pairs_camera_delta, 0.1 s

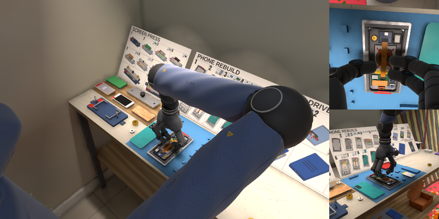R 21 139 1085, 1 75 66, -73 -45 52, 21, tips 0 -25 158, 15 18 159, -15 18 159. Camera 860, -1 -75 -66

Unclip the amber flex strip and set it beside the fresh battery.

position x=+1 y=+6 z=+4 rotation rx=+0.1 ry=+0.0 rz=+0.0 grip=-5 thumb thumb_x=+0 thumb_y=+3 thumb_z=+1 index index_x=+0 index_y=-1 index_z=+1 middle middle_x=+0 middle_y=-1 middle_z=+1
